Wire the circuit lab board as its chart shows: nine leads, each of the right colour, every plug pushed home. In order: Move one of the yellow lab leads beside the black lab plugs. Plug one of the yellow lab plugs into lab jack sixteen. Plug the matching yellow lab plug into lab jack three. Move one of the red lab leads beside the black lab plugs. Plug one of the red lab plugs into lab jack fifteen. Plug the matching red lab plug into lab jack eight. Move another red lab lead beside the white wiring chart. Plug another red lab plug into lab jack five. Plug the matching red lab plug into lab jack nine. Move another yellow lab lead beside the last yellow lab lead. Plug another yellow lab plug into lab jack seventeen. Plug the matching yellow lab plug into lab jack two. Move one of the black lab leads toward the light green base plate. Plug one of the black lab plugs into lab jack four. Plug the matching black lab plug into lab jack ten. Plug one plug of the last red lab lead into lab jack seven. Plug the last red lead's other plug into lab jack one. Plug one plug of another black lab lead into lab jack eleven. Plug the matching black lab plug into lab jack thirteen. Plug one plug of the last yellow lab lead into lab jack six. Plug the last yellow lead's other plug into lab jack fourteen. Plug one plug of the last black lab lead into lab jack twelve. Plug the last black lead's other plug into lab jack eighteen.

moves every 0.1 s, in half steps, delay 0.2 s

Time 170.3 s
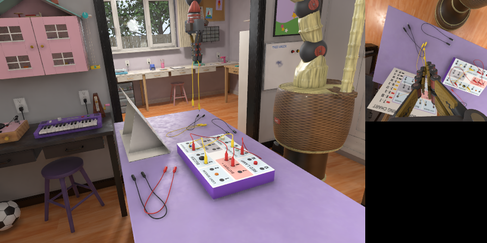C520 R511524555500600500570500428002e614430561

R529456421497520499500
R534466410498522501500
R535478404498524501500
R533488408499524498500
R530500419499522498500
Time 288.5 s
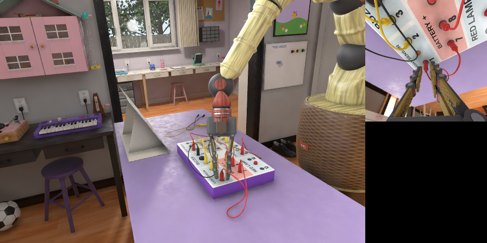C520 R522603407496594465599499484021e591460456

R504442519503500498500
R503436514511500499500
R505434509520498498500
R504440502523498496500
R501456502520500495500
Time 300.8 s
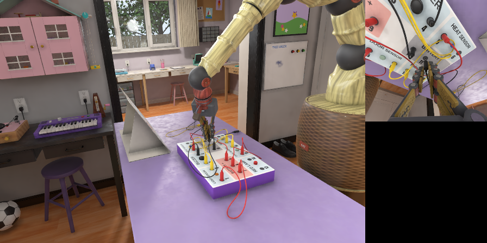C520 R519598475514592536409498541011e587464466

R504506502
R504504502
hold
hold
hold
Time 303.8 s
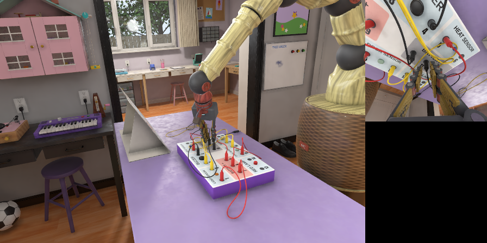C520 R519601474514592536409498541021e586466466

R499436494477500508500
R500444500475500509500
R500458504479500507500
R501474502487500505500
Re501508506
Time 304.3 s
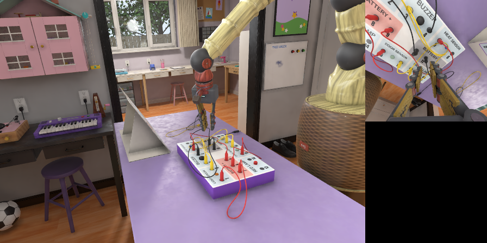C520 R518585471508597522409498541021e595454471

hold
hold
hold
hold
hold
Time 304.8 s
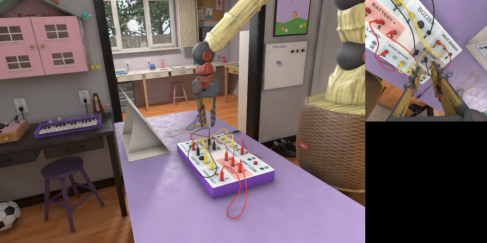C520 R518582471506599516409498541026e598452473

hold
R511498519497482499500
R522500538497462499500
R534500556496444500500
R540500567496432500500
R542500570496426500500
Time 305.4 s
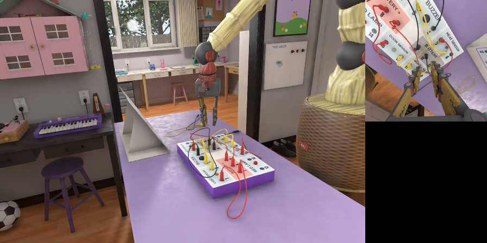C520 R521583476503599516403499524026e600450475

R542502570496424500500
R541502571495424499500
R542502570496426498500
R542502570498426497500
R542502570497424495500
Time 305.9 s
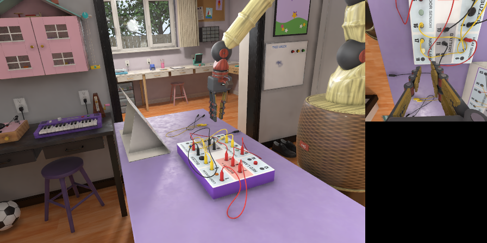C520 R531584495494599508410499456026e611443484

R542502570499424494500
R542502570500424496500
R544502569500424496500
R544504569501424493500
R544506569502424492500
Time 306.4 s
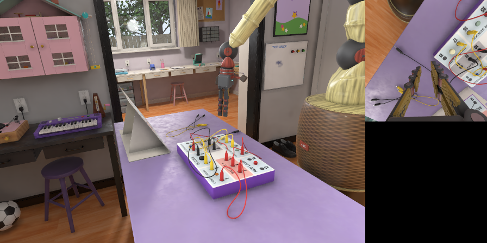C520 R542585514494600501460499409026e616441494

R542512566503428494500
R535536554502440496500
R526562538502456496500
R515564519502476496500
R505546504
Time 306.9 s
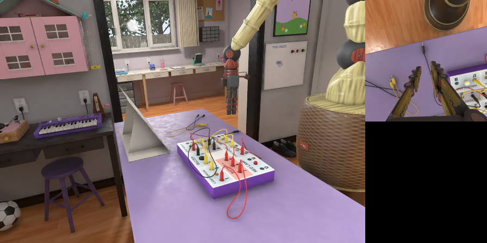C520 R552592530499600498521499402026e617442503

R502522496
hold
hold
R502496499
hold
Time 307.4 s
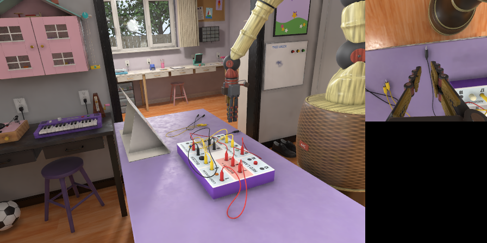C520 R553601532500600499527499404026e611448507

hold
R499496498
hold
R501496497
hold
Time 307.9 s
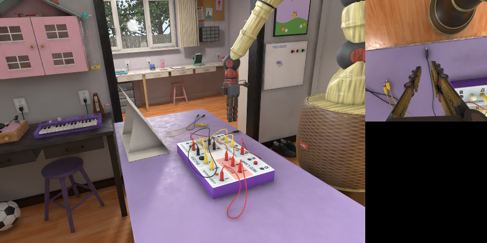C520 R553601532500600499527499404026e611448507

hold
R513524499500498500500
R523554501
R526570501500498500500
R519564501
R512552500
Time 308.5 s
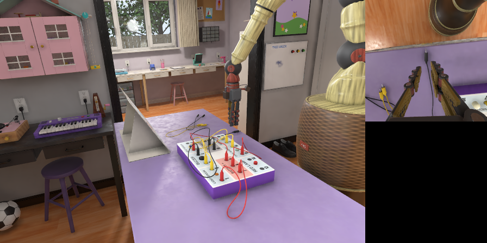C520 R556608532500600499528499404026e609451508

R506538499
R503518498
hold
R502502499501500502490
R502504499501500502490
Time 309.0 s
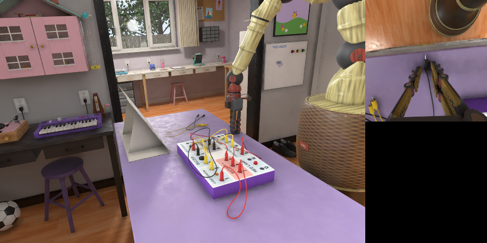C520 R557619532500600499528499404026e604459511

R502504499500500500490
hold
hold
hold
R503504498501500502489
R503502498
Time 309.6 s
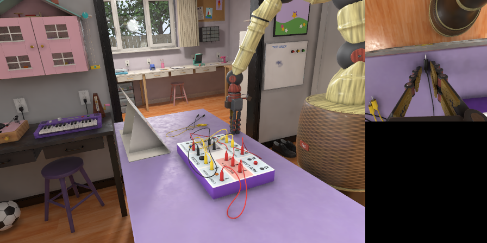C520 R557619532501600499528499404021e603459511

hold
hold
hold
R503502501500498500504
R503502501500498500508
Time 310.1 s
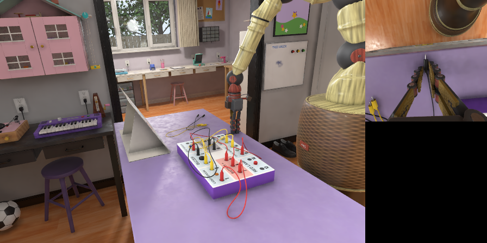C520 R557619532500600500528500404015e604459511

R503502501501500502500
hold
hold
hold
hold
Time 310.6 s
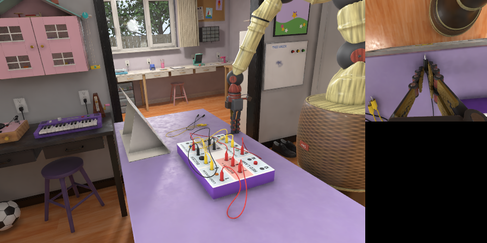C520 R557619532500600500528500404011e604459511

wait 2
R503472501
R499442498500504500500
R486422492500520500500
R471426482500540500500
R453452474499560498500
R441480469497572499500
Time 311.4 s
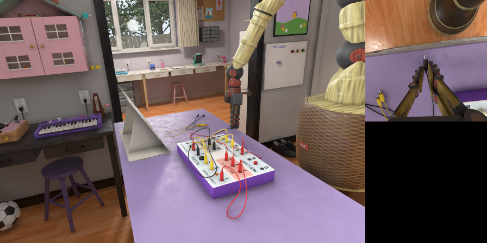C520 R556610532499600500522500403011e608453508

R438496468498578501500
R441494469499580503500
R443492468500578504500
R443492468501576506500
R446494471509572511500
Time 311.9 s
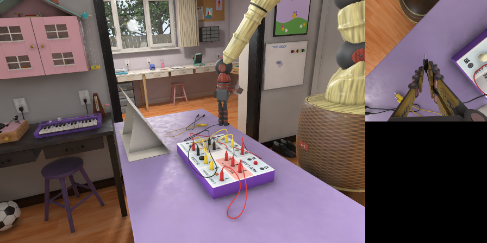C520 R541604524500600500459500409011e603452504

R451494475517566518500
R458492478524552521500
R465492479528540521500
R466494480534528520500
R460496479541518520500
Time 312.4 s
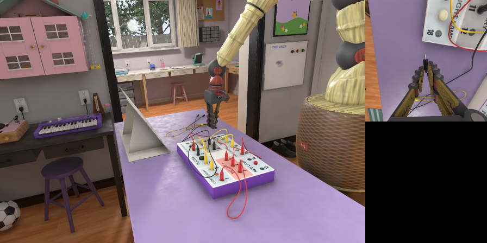C520 R527603518492599514413500450011e599454495

R463504471543510519500
R470516460539504517500
R487524457528500512500
R503528464514498508500
R509518479
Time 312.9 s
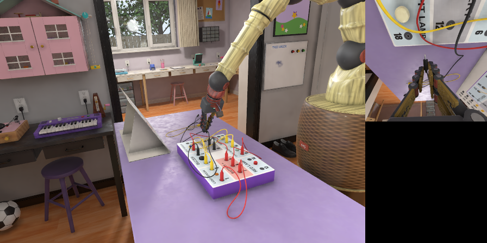C520 R517604511481586548406499465011e598465480

R508506493
hold
hold
Re507522501
Re507522501
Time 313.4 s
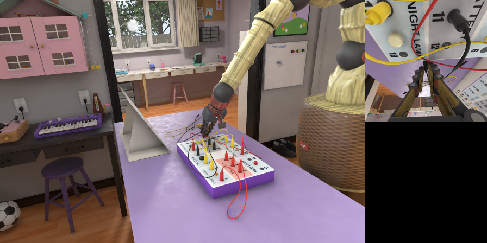C520 R518609505478582553407498464011e598470475

hold
hold
hold
R504496502500502500500
R505488497496502498500
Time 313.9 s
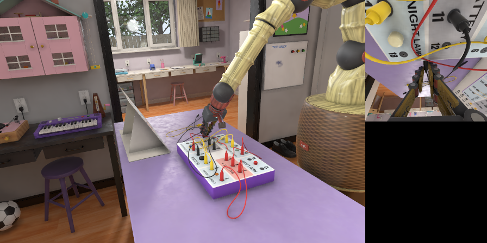C520 R517609505478582553407498464011e599471476

R507476492492500498500
R507472489489500497500
R507474489486500496500
R508478486484500493500
R507480484484500493500
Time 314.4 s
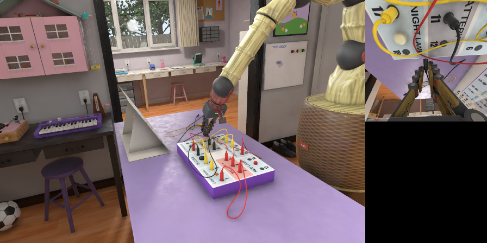C520 R519605503480585548406497465012e601467476

R508484482484500493500
R507488484485500495490
R504490495
R500488504
R499466507
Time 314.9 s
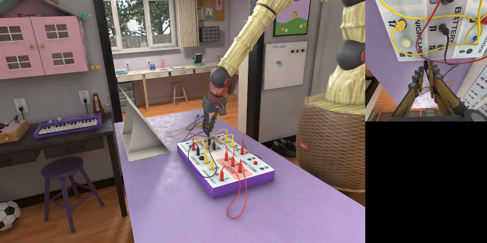C520 R520601499484591537406498465012e602461478

R502440503
R503418498
R508412491
R524428461
R537452428
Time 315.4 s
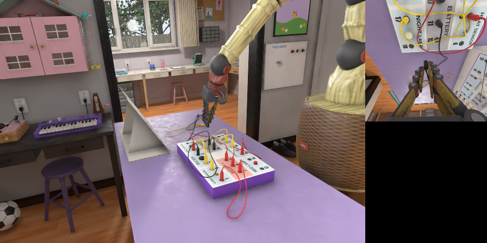C520 R520588499484592536406497465011e607454479

R550476405
R554488396499500498500
R554496393
R555496395
R555496395
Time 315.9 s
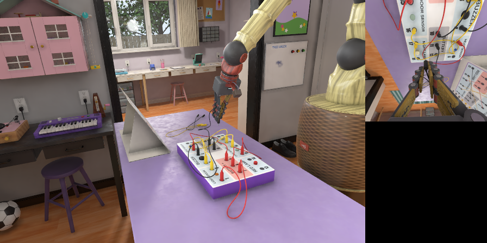C520 R531579478484592537406497465011e618446472

R557496394
R557498394
R557498394
R557498394
R555500395
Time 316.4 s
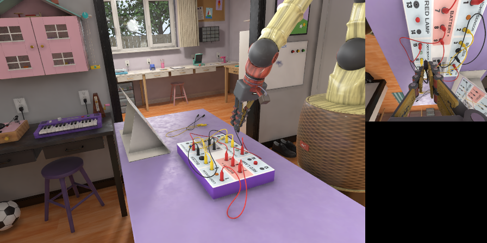C520 R546578449484592537406497465011e625445462

R550514405
R542532421
R528556452
R512570481
R504568500
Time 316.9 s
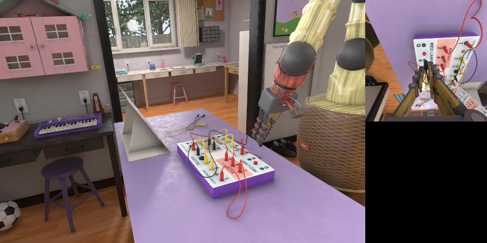C520 R558583424484592537406498465011e628447451

R502552503
R504526502
R504508502
R503496501
hold
